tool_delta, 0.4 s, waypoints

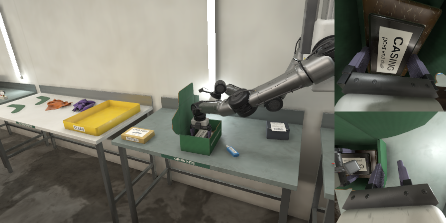R 220 556 1394, -43 89 12, 30 2 95, 35. L 149 645 1239, 4 100 6, 90 -1 -44, 94. Base. Camera 710, -3 36 93, 100 9 0

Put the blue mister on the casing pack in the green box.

R501499500 L503505433501500500496 B500500500
